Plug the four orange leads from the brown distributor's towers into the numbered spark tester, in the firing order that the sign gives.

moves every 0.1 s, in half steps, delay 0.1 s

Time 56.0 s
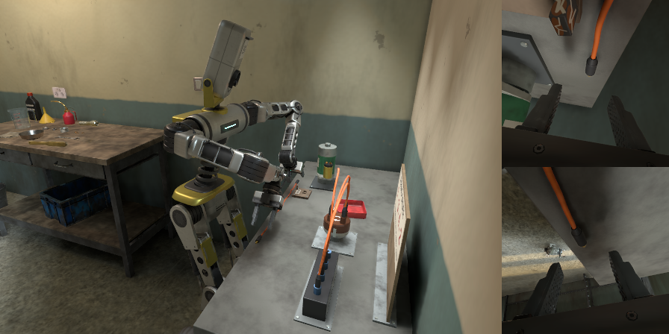C522 R508666510472576441590500456056e501594482 L559666636535568564412500548056e553585657

hold
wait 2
R496508498500498500471e502498503 L500508504500496500471
R494518494500496500500e505492504 L502518508500492500500e499510498
R492528491500494500500e505492509 L505530511500488500500e501518497
R492536491500492500500e502504508 L505538511500488500500e501522495
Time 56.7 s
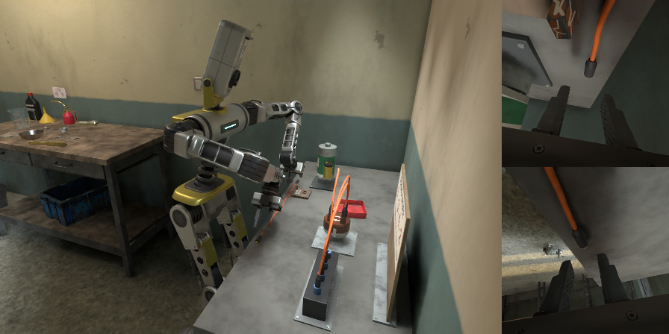C522 R507668510472576441591500458027e502593482 L559668637533568565411500545026e553586656

R495540491 L502540508500490500500e503522493
R497538495 L500536504e503520493
R499526498 L500528500e501518495
R500516500 L500518500e498512501
R500508500500498500500 Le498506501
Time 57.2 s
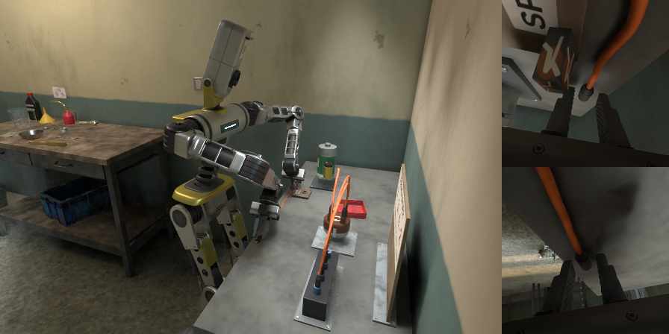C522 R506677508474575440592500461027e502596484 L560677638528568568408500539027e554592654

hold
hold
R500502500500500500473 L500502500500500500473
hold
hold
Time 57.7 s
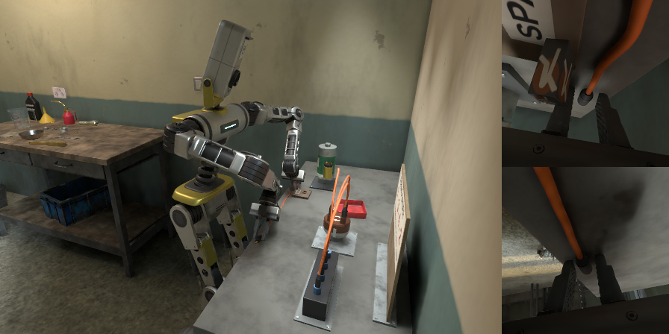C522 R506678508475575439592500462014e502597484 L560678638528568568408500539025e554593654

hold
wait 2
R500490500 L501490502
R500474500501500497500 L500474500498500501500
R501446497499502491500 L501448497497496499500
R503426493497504483500 L502426492496492498500
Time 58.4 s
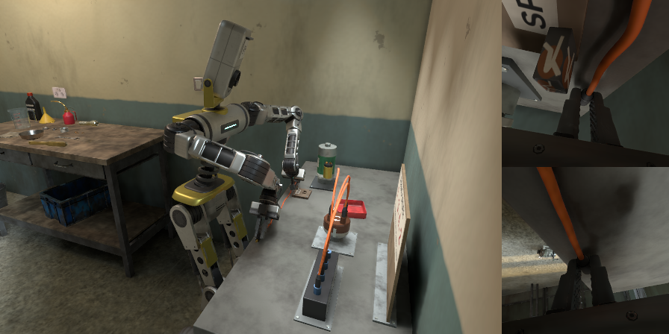C522 R506676508476576439592499462013e502595483 L560676638528568567408500539012e553591656

R510412485495506473500e496430474 L504410484491484494500
R513406476494508466500 L508406474485478490500
R516408465497508464500e482398471 L512410462482474485500
R521416457499508463500 L516416453482474483500
R526422447503510463500 L522418440480476479500
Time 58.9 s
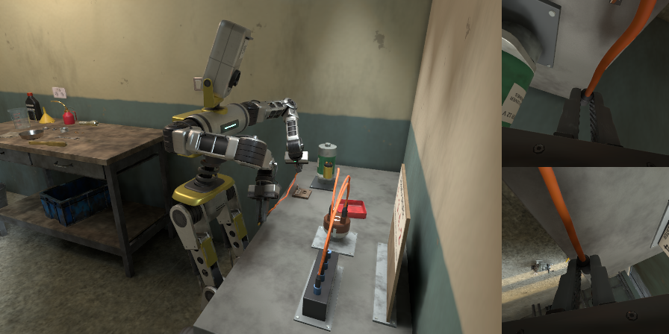C522 R509653503492578438587475457013e499576475 L561653633523574563403510523012e546584664

R532426436506510464500 L527422430480478475500e534478468
R535432430508510463500 L530430423481480472500
R537440426509510464500 L533438419481484472500
R535458427511512465500 L530456419480488470500e543462444
R533474426513512467500e414506443 L530472419479490469500e540460438
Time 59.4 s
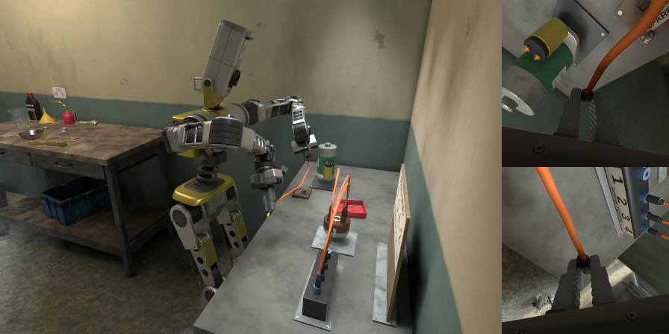C522 R517634486514581442569451448013e481559459 L569633614529579554406534501012e555578655

R529490428515512467500 L527490418475490471500e534468444
R528502431516512469500 L526500419474492473500e530476445
R528506434518514468500 L522504421473494474500e524476448
R526506435519516470500 L519504420470496474500e521488450
R524506436520516471500 L517504420468496478500e517496455
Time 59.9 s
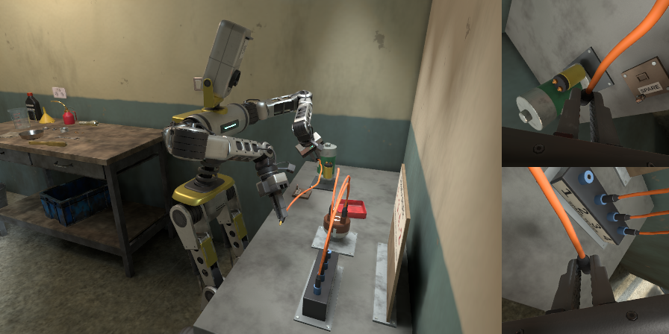C522 R525631467532582452546442432013e459563446 L576630592547579540419556483012e564570639

R525506438521516473500 L516502418467498480500
R526510439523516472500 L516500418466498483500
R529510443523516472500 L512498416463498485500
R531512451522516475500 L505496408462500488500
R537512464522518475500 L498494401462502491500
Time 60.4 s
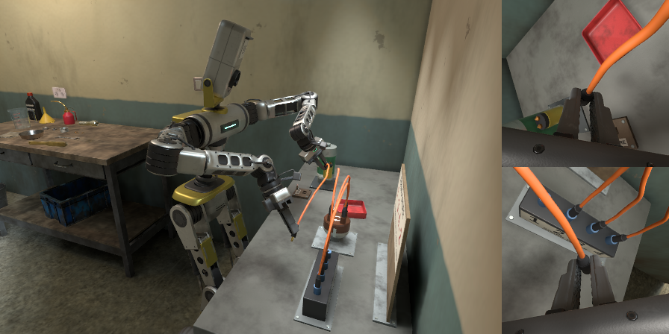C522 R532633450546580462520449416013e444570442 L580630570560578517431561462012e568570628

R542512481525518476500 L492496395462500495500e510504443
R546512498525518476500 L487496391461500498500e509506441
R549510519523518477500 L483496387461502501500
R552508536522518475500 L480498386461502505500
R551506546525518476500 L482500394460502508500
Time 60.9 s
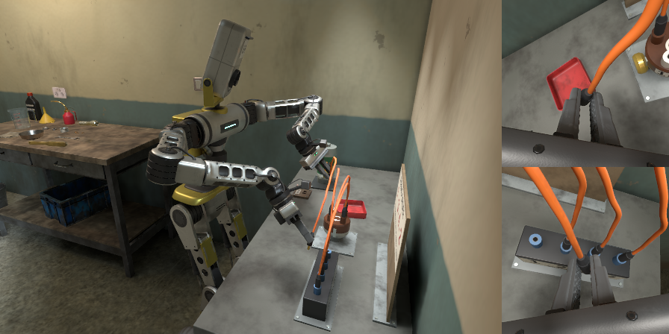C522 R544637447558576471495468406013e446576441 L578629541564576489434547442012e570573612

R547508546525518476500 L485504406462504511500
R543510544525518476500e533528508 L492510425464504515500
R538516540524516478500e525528506 L495516442465504516500
R529522529518512484500e520528506 L498522459468502517500
R522526517513508490500 L502524473473502517500
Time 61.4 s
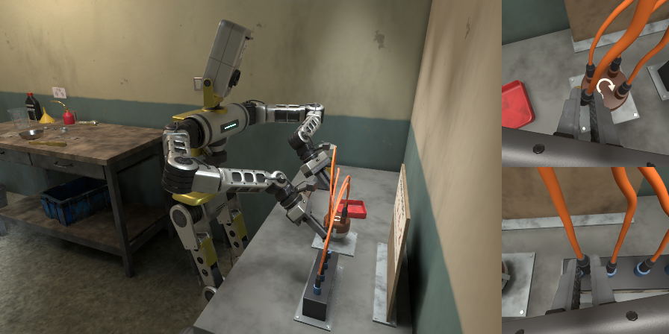C522 R556640459569568477474493404013e454583443 L574631518554575462429518432012e570581605

R516524507506504494500 L502524485482502513500
R509522499 L503522493491502508500
R504514500 L503514498
R502508499 L502508499498500501500
R500504500
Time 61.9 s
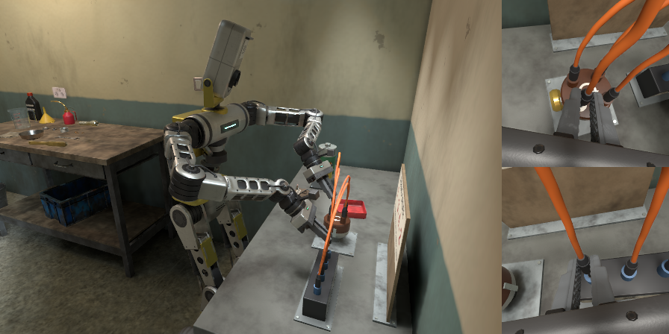C522 R560645461572566478471500404013e457588444 L575637514547573451427500432012e570587609

hold
hold
hold
R499510498499500498500 L500508500499502498500
R499520498500500496500 L500518500
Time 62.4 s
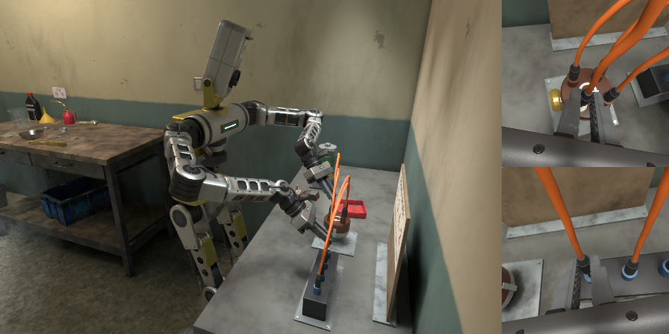C522 R560646461572566478471500404013e457589444 L575637514546573451427500432012e570587609

R499520498 L500520500497500499500
R500514500 L500514500
R500512500 L501514502
R500514500 L500514500
R500516500 L500514500
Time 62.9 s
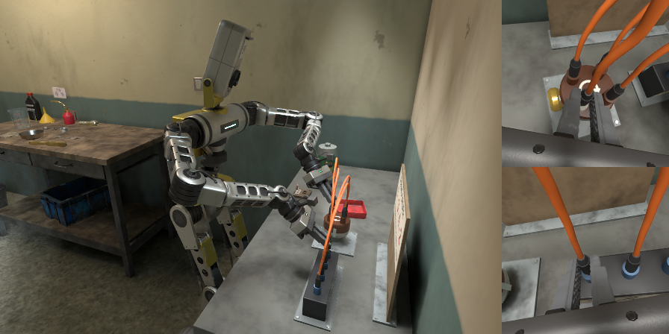C522 R560650460573564478471500404013e457592445 L575641514547572449427499432012e570590610

R500520500 L500520500
R502520499
hold
hold
hold
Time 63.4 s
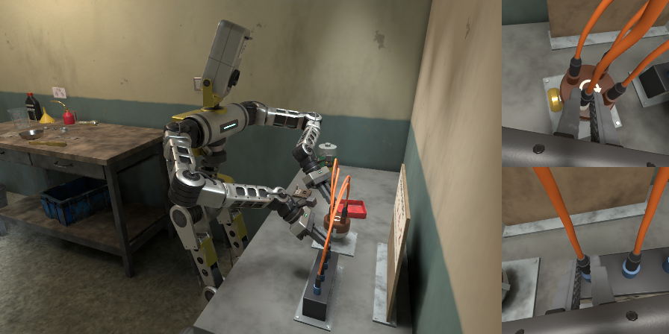C522 R560651461574563477471500404013e457593445 L575642514548571448427500432012e570591610

R500530500501500506500 L500528500505500504500
R498538501502500508500 L498538501509500506500
R496544500503500510500 L498544504510500508500
R496552500506500513500 L498550504509500511500
R496554500 L498550504
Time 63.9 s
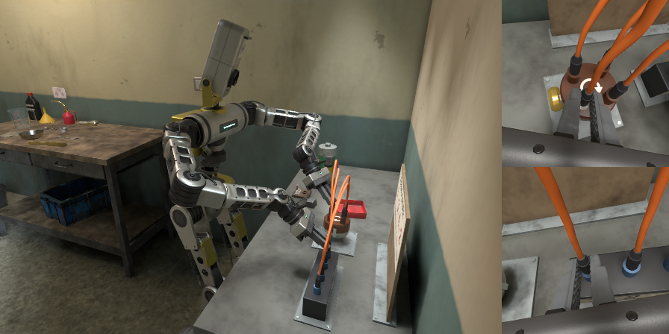C522 R560652461574564477471500404013e457594445 L575643514548572449427500432012e569591609

hold
hold
hold
L498546504511502510500
hold
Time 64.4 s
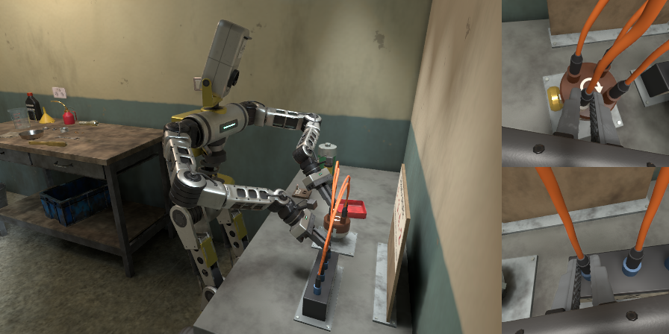C522 R560653461573564477471500404013e458594446 L575644514547572449427500432013e569592609

hold
hold
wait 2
R497530499502500508500e505496501 L498528504506500506500e501498495
R498516501502500503500 L498514501504500502500
R500504500501500502500 L500502500502500503500
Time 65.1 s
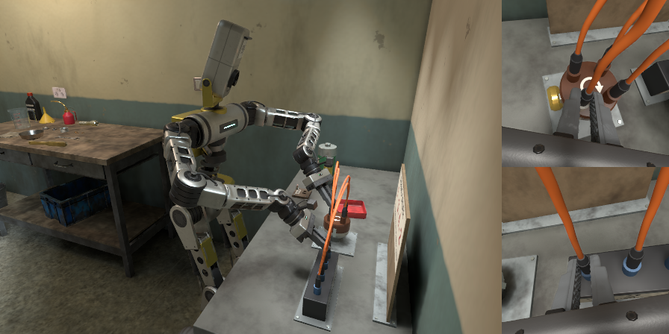C522 R560653461573564477471500404013e458594445 L575644514547572449426500432013e569592609

R500492500500500500500 L500490500501500502500
R500490500 L500488500
hold
hold
R500490500
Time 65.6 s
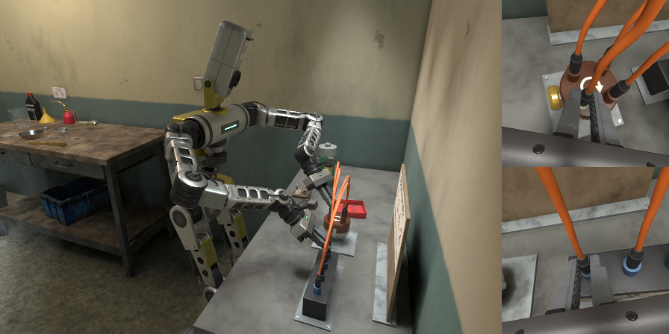C522 R560653461573565478471500404013e457593445 L575644514546573450426500432013e570591610

hold
R498498501500500500500 L498498501500500500500
hold
hold
hold
R498498501500500500500
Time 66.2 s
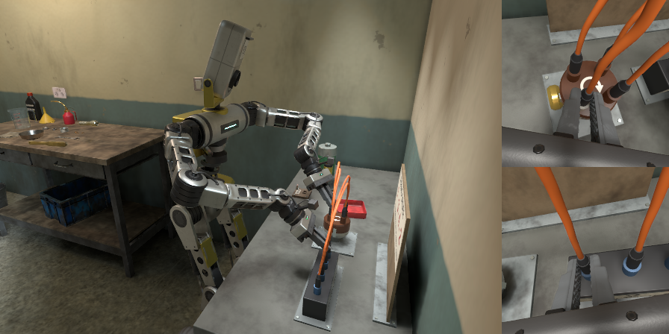C522 R560653461572566478471500404013e458593445 L575644514546574450426500432013e570591609

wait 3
R500498500500500500514 L500500500500500500514
hold
L498500501
hold
R496504500500500500500 L498502504
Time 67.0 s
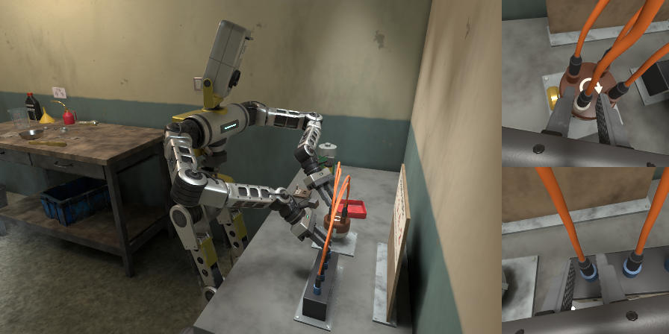C522 R560652460572566478471500404027e458592445 L575644513546573450426500432027e570591609

R492496502499500498500 L494494506499500498500
R483486506498500497500 L488482512
R464480510 L476476526499498498500
R445478517 L464476541
R431480521 L452478552
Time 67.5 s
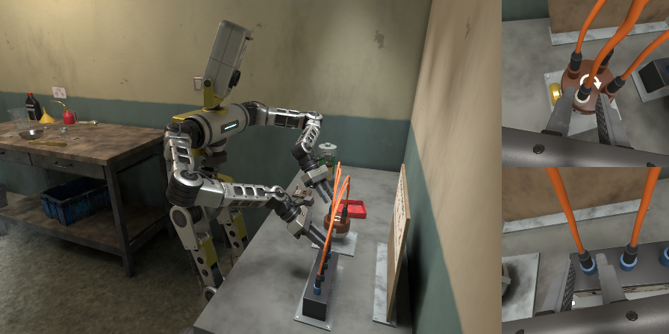C522 R556650462573564478471500404027e454592444 L572641516547573449427500432027e570590612

R425484522500500500529 L450480556500500500529e498490536
R433490520 L454488551e498492532
R447496516500500500540 L462496542500500500540
R465500512500500500534 L474502527500500500534
R479502508e487492498 L486502516
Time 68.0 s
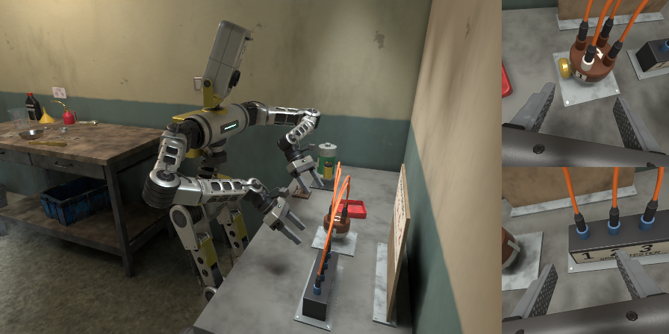C522 R538646467573564477471500404085e440591442 L560636530547572449427500432078e569588620

Re496490498 L494500509
R498500501
hold
R500500500
hold
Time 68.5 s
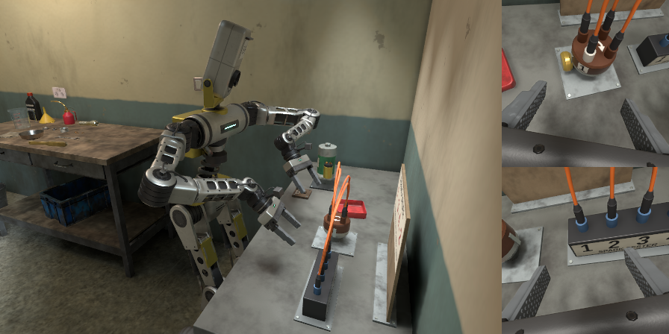C522 R535646468573564477471500404090e438590442 L558637532547572449427500432089e569589622

hold
hold
hold
hold
hold
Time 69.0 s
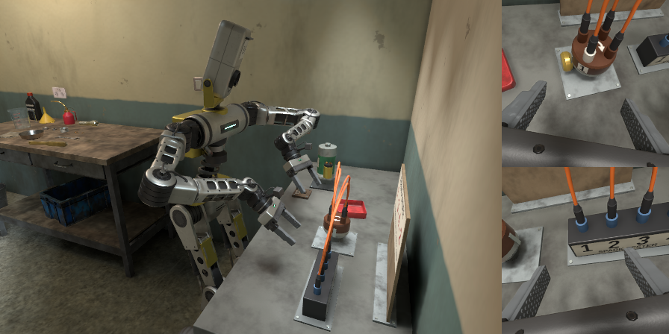C522 R535646468573564478471500404090e438590442 L558637532547572449427500432089e569589622

done
